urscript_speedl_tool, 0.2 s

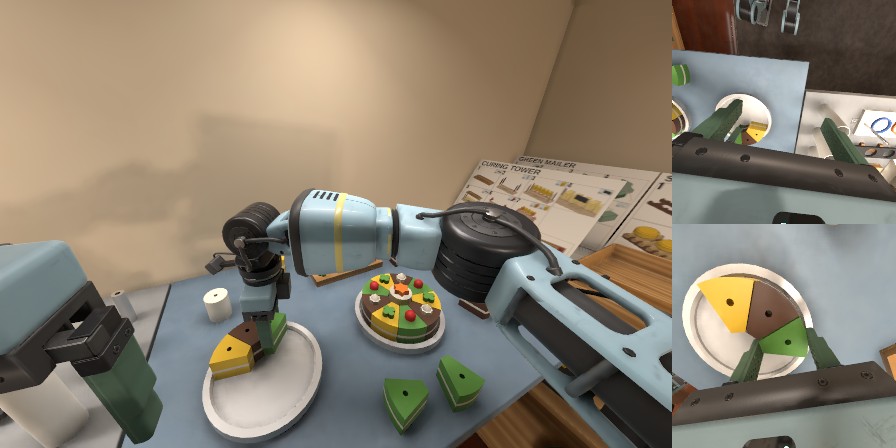R -127 362 311, -1 100 0, -8 0 100, 59. L -184 175 63, 0 100 0, -96 0 -28, 110. Base. Head -16 25. Camera 419, 0 42 91, 100 0 0

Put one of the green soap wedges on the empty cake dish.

speedl(in_tool([-0.001, 0.000, 0.011, 0.00, 0.00, 0.00]), a=5) # right
rq_move(132) # right
speedl(in_tool([0.000, 0.000, 0.000, 0.00, 0.00, 0.00]), a=5) # left
rq_move(0) # left
set_base([0.000, 0.000, 0.00])
set_head([0.00, 0.00])
